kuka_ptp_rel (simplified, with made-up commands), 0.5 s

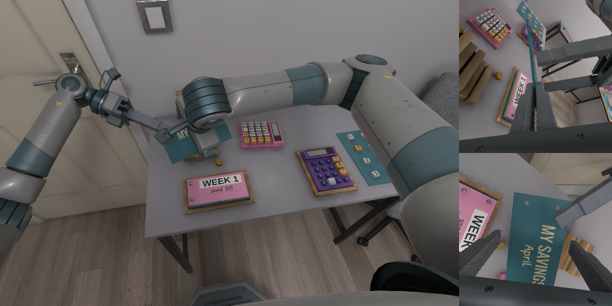R joints 78 20 -85 126 -131 93 -9, 557 21 188, 49 18 -85, 80 29 52, 120. L joints 47 29 -36 83 -67 92 -6, 585 80 190, -34 -85 -41, -53 -18 83, 5. Torso joints 721. Base. Head -10 53. Camera 130 -12 658, 60 -11 -80, -17 -98 0

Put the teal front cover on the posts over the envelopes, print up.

R: PTP_REL {A1 -0.41, A2 -0.11, A3 -0.33, A4 -0.73, A5 -0.61, A6 -0.56, A7 -0.37}
L: PTP_REL {A1 -0.18, A2 0.01, A3 0.11, A4 -0.10, A5 0.50, A6 0.04, A7 0.40}
L: GRIP(0.0)
